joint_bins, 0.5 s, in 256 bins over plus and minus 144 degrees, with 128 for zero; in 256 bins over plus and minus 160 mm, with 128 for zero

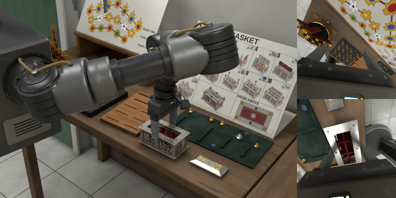R joints 107 34 -115 123 -70 4 74, 443 -234 66, 0 0 -100, -98 -22 0, 79. L joints 143 26 -143 96 -62 43 -173, 536 318 288, 0 0 -100, 64 -77 0, 110. Torso joints 620. Base. Camera -223 -975 788, 54 66 -52, 78 -63 1

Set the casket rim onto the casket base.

128 128 128 128 128 128 128 161 128 128 128 128 128 128 128 255 128 128 128 128
